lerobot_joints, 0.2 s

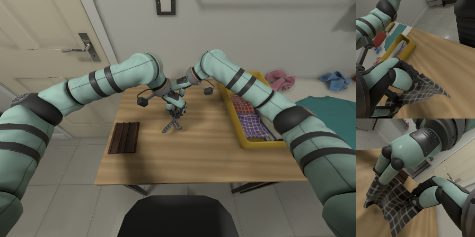R joints 69 33 -45 84 113 -80 -12, 524 14 158, 0 14 -99, 4 99 14, 0, tips 15 38 103, 19 49 105, 4 44 103. L joints 76 41 -56 103 115 -88 6, 444 15 158, 0 14 -99, 4 99 14, 0, tips 12 -37 102, 18 -47 104, 4 -48 104. Torso joints 233. Base. Head 0 46. Camera 145 0 548, 59 0 -81, 0 -100 0
{"right_j1.pos": 69.5, "right_j2.pos": 32.6, "right_j3.pos": -44.8, "right_j4.pos": 83.7, "right_j5.pos": 113.2, "right_j6.pos": -79.8, "right_j7.pos": -12.1, "right_grip.pos": 0, "right_thumb_x.pos": 14.9, "right_thumb_y.pos": 37.6, "right_thumb_z.pos": 103.0, "right_index_x.pos": 18.6, "right_index_y.pos": 49.0, "right_index_z.pos": 105.4, "right_middle_x.pos": 4.1, "right_middle_y.pos": 44.2, "right_middle_z.pos": 103.1, "left_j1.pos": 75.9, "left_j2.pos": 41.0, "left_j3.pos": -56.1, "left_j4.pos": 102.7, "left_j5.pos": 114.6, "left_j6.pos": -87.6, "left_j7.pos": 6.3, "left_grip.pos": 0, "left_thumb_x.pos": 12.2, "left_thumb_y.pos": -37.2, "left_thumb_z.pos": 102.2, "left_index_x.pos": 17.9, "left_index_y.pos": -47.4, "left_index_z.pos": 104.4, "left_middle_x.pos": 4.0, "left_middle_y.pos": -47.8, "left_middle_z.pos": 104.1, "t1.pos": 233.3, "forward.pos": 0.0, "left.pos": 0.0, "turn_left.pos": 0.0, "pan.pos": -0.1, "tilt.pos": 45.9}

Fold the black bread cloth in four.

{"right_j1.pos": 71.1, "right_j2.pos": 34.8, "right_j3.pos": -46.3, "right_j4.pos": 84.4, "right_j5.pos": 114.6, "right_j6.pos": -82.9, "right_j7.pos": -9.9, "right_grip.pos": 0, "right_thumb_x.pos": 17.1, "right_thumb_y.pos": 65.1, "right_thumb_z.pos": 86.6, "right_index_x.pos": 16.1, "right_index_y.pos": 26.5, "right_index_z.pos": 94.1, "right_middle_x.pos": 4.3, "right_middle_y.pos": 38.4, "right_middle_z.pos": 100.3, "left_j1.pos": 74.6, "left_j2.pos": 39.2, "left_j3.pos": -54.5, "left_j4.pos": 102.3, "left_j5.pos": 113.1, "left_j6.pos": -84.7, "left_j7.pos": 5.0, "left_grip.pos": 0, "left_thumb_x.pos": 17.1, "left_thumb_y.pos": -62.9, "left_thumb_z.pos": 86.9, "left_index_x.pos": 16.8, "left_index_y.pos": -27.6, "left_index_z.pos": 94.3, "left_middle_x.pos": 4.2, "left_middle_y.pos": -39.3, "left_middle_z.pos": 99.9, "t1.pos": 233.3, "forward.pos": -0.1, "left.pos": -0.1, "turn_left.pos": 0.0, "pan.pos": -0.1, "tilt.pos": 45.9}
